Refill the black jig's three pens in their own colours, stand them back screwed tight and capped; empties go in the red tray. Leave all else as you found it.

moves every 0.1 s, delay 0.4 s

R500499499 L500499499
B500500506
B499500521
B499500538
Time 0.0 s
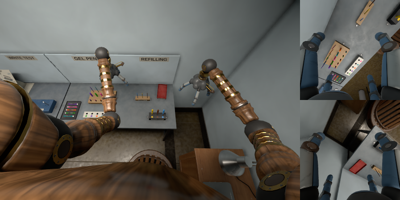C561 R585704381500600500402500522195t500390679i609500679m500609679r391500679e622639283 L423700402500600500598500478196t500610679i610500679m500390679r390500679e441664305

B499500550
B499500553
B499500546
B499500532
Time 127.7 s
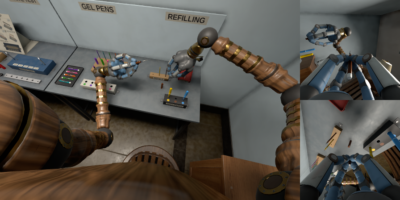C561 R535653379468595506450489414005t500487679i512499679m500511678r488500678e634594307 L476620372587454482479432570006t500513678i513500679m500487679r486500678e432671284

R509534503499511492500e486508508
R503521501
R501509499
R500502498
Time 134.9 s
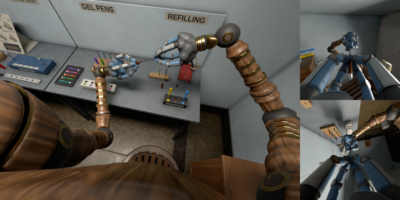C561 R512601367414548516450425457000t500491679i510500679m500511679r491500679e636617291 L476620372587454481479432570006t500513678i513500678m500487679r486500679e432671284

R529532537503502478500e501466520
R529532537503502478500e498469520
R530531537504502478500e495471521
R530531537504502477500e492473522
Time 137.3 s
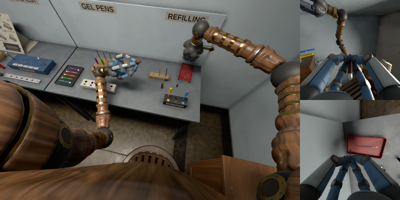C561 R569658427511594533412524459000t500491679i510500679m500511679r491500679e624585319 L476620372587454481479432570006t500513678i513500678m500488679r486500678e432671284

R493516479
R494518478e504510493
R494521480e502509495
R495522484e500513495
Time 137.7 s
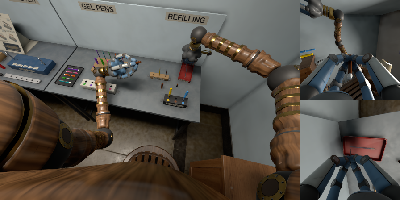C561 R568667424511594533412524459000t500491679i510500679m500511679r491500679e624591317 L476620372587454481479432570006t500513678i513500678m500488679r487500678e432671284

R496523487t500507497i486500492m500486492r511500494e498515496
R497520490 L500499499
R498515493t500504498i489502493m502489494r507500496
R499507496t500501499i497501498m501497498r502500499
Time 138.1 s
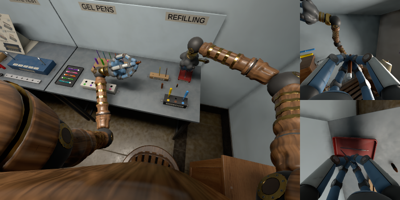C561 R565676415511594533412525459001t500492678i512501680m500512680r491500679e627595314 L476620372587454481479432570006t500513678i513500679m500488679r487500678e432671284

Rt500496500i502500500m499502500r497500500
Rt500491499i506500499m499507499r492499499
Rt500492500r492499499
Rt500494500
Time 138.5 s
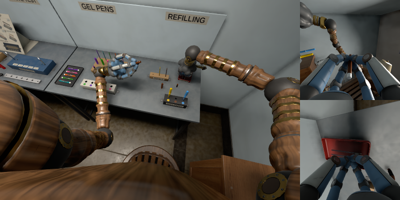C561 R564684411511594533412524459001t500492679i512500680m501512680r491501679e626599312 L476620372587454481479432570006t500513678i513500679m500488679r487500678e432671284

hold
hold
R500498498
R500491498
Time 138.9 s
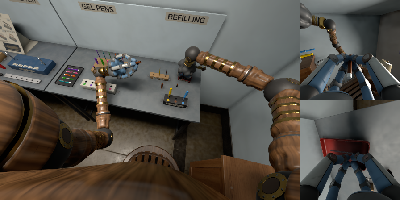C561 R564684412511594533412524459015t500483679i517500679m500518679r483500678e626599313 L476620372587454481479432570006t500513678i513500679m500488679r487500678e432671284

R499481498
R497466497499500500500
R492454496498500501500e502475508
R479453495494499502500 Lt499493496i490500494m499511493r511500494
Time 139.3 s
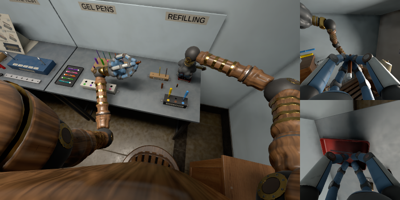C561 R564682411511594533412525459018t500481679i519500679m500519679r481500679e627599312 L476620372587454481479432570006t500513678i513500679m500488679r487500678e432671284

R463459493489497502500
R451467493486496503500
R445473493485496504500
R446478492486496504500e458487528
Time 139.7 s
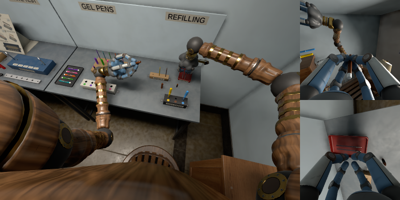C561 R559665410509595529412521457018t500481679i519500679m500519679r481500679e627590316 L476620372587454481479432570006t500513678i513500678m500488679r487500678e432671284

R453481493487496504500e459490524
R469492495491498503500e470499515
R484505496496499501500
R495507498499499501500
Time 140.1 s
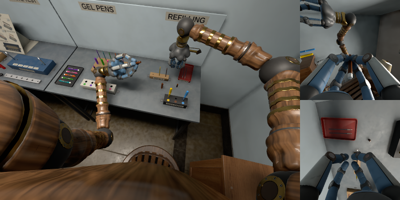C561 R537653406503600509414507449018t500481679i519500679m500519679r481500679e611583328 L476620372587453481478432570006t500513678i513500678m500488679r487500678e433671283

hold
hold
hold
R500505499
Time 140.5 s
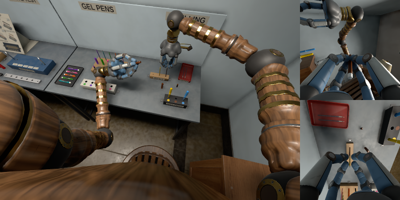C561 R528653405500600500416500446018t500481679i519500679m500519679r481500679e603583332 L476620372587453482478432570006t500513678i513500678m500488679r487500678e433671283

R500511499
R500518499
R501521499
R501519498
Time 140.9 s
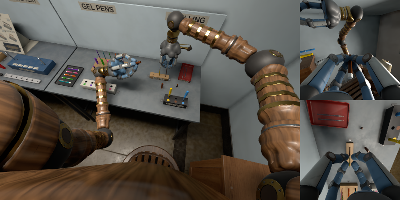C561 R528654405500600500416500446018t500481679i519500679m500519679r481500679e603584332 L476620372587453481478432570006t500513678i513500678m500488679r487500678e433671284

R500514499t500503500i496500500m500497500r503500500
R500507499t500505500i494500500m500495500r505500500
Rt500505500i494500500m500495500r505500500
Rt500505500i493500499m500495500r506500500
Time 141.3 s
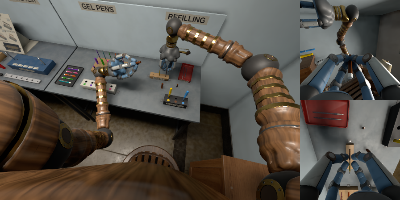C561 R528662405500600500416500446018t500481679i519500679m500519679r481500679e602589331 L476620372587454482479432570006t500513678i513500678m500488679r487500678e433671283

Rt500505500i493500499m500495500r506500500 Lt499493496m499510495
Rt500505500i494500500m500494500r506500500
Rt500506499i494500499m500494499r507500499
Rt500502499i496500498m500497498r504500498
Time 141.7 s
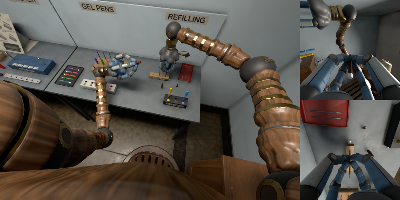C561 R527664405500600500416500446008t500487679i513500680m500514679r486500679e602590331 L476620372587454481478432570006t500513678i513500678m500488679r487500678e433671284

Rt500504497i492500494m500493495r508500494
Rt500507495i487500492m500488493r513500492
R501497499t500508495i486500492m500488493r514500492
R501490499e498493503
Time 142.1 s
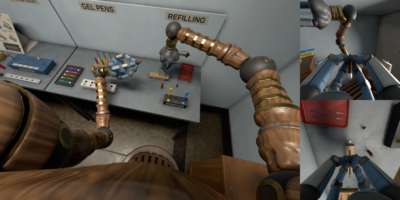C561 R527664405500600500416500446002t500490680i510500680m500512680r489500681e602590331 L476620372587453481478432570007t500513678i513500678m500487679r487500678e433671284

R500480498e500488503
R500463495500501502500e506484501
R499449491501501506500e515484497
R498446480502502514500e531494486
R497448470503504522500e543511474
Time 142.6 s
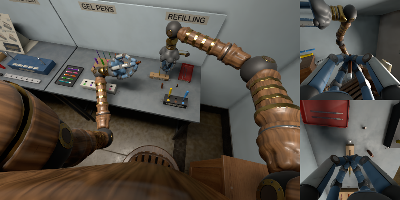C561 R528662405500600500416500446000t500491679i509500680m500511679r490500680e602587331 L476620372587453481478432570007t500513678i513500678m500487679r487500678e433671283

R498452464503505526500e546523466
R497454463502505528500e541532462
R495455463502504529500e534537460
R494456463501504529500e527542459
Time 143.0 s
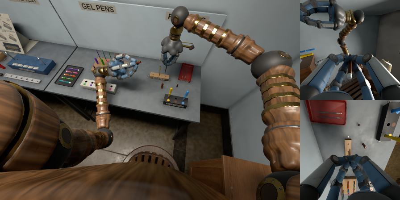C561 R526641399485599503415489449000t500491679i509500680m500511679r490500680e616585325 L476620372587453482478432570007t500513678i513500678m500487679r487500678e433671283

R493456462501504529500e519546459
R492457463501503529500e510548460
R487463466500502528500e500549465
R482471471500502525500
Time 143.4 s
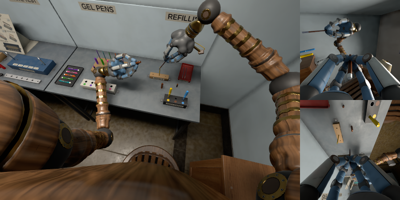C561 R522617381443582511424454454000t500491679i509500680m500511679r490500680e632599308 L476620372587454481479432570007t500513678i513500678m500487679r487500678e432671284

R479486483500501516500
R480500495500500507500
R487504500
hold
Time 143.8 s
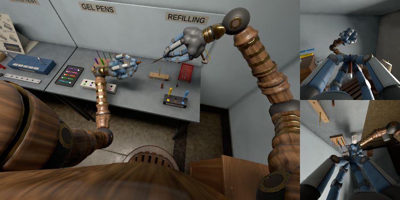C561 R516600367417553516446428456000t500491679i509500680m500511679r490500680e633619292 L476620372587454481479432570007t500513678i513500678m500487679r487500678e432671284

hold
hold
hold
R498501500499499502500
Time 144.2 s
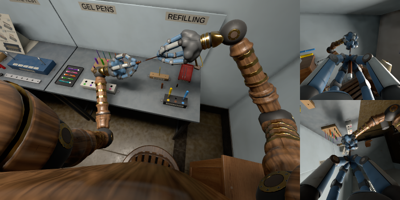C561 R510601366414548516450425456000t500491679i509500680m500511679r490500680e631624292 L476620372587454482479432570007t500513678i513500678m500487679r487500678e433671284

R496503501
R494504501i487499492m500489494r513499492
R494503500500500501500
R494503500
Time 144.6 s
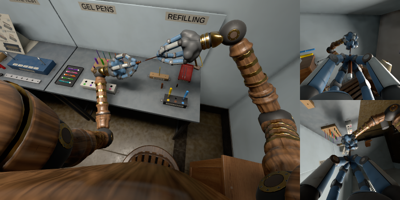C561 R510601366413547515451424457000t500491679i509500680m500511679r490500680e630624292 L476620372587454481479432570007t500513678i513500678m500487679r487500678e432671284

R495502500
R497501499
hold
hold
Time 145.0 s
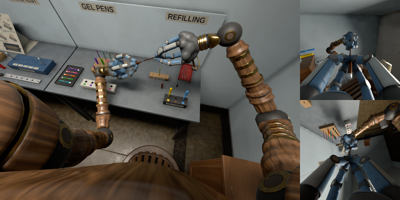C561 R508602367412546514453423457000t500491679i509500679m500511679r490500679e628626292 L476620372587454481479432570007t500513678i513500678m500487679r487500678e432671284

hold
R495502500
R488506501
R481510502e492501507
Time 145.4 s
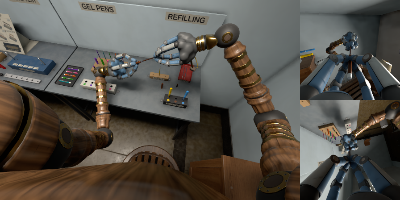C561 R507603367412546514453423457000t500491679i509500679m500511679r490500679e628626292 L476620372587454481479432570007t500513678i513500678m500487679r487500678e432671284

R476513503
R473514503
R473514502 Lt499493496i490501495m499511494
R479511501
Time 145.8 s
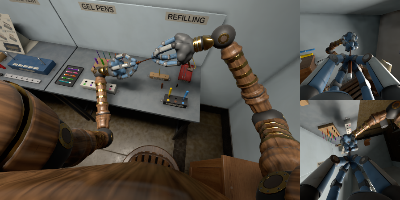C561 R502606368412546514453423457000t500491679i509500679m500511679r490500679e625627294 L476620372587454481479432570007t500513678i513500678m500487679r487500678e432671284

R487507501t500505497i490499494m500492496r510499495
R494502500t500502499i497500498m500497498r503500498
Rt500499500i501500500m500501500r499500500
Rt500499500i501500500m500501500r499500500
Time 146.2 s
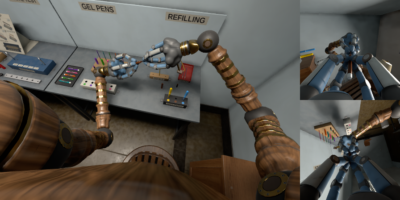C561 R491612370412546514453423457000t500491679i509500679m500511679r490500679e619629297 L476620372587454481479432570006t500513678i513500678m500487679r487500678e433671284

Rt500498500i501500500m500502500r498500500
Rt500498500i502500500m500502500
Rt500495499i507500499m500505499r495500499
Rt500494499i508500499m500506499r494500499
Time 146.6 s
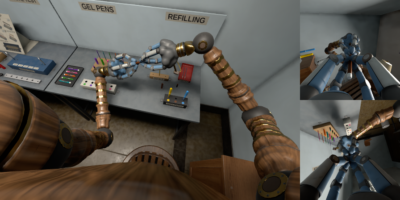C561 R489613370412546514453423457004t500489679i511500680m500512679r488500680e618630298 L476620372587454481479432570006t500513678i513500679m500487679r487500678e432671284

Rt500495500i506500500m500505500
hold
R501499499
R507496498
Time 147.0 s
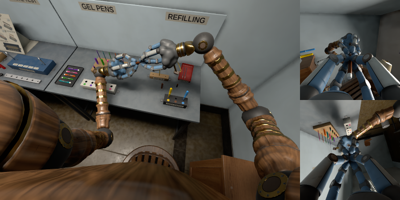C561 R489613370412546514453423457014t500483678i517500678m500517678r483500679e618630298 L476620372587454481479432570006t500513678i513500679m500487679r487500678e433671284

R516492496e510494496
R530486494498501499500
R541485495493504498500t500498500i502500500m500501500r499500500
R539501499480511495500
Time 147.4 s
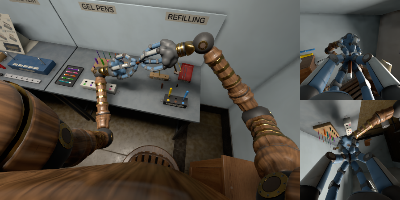C561 R491612370412546514453423457018t500482679i519500679m500519679r481500679e619630298 L476620372587454481478432570006t500513678i513500679m500487679r487500678e433671284

R531519504467519492500m500501500e517478503
R525528507462524490500e515475507
R522530508463527489500e510476510
R522531508465530489500e507479510
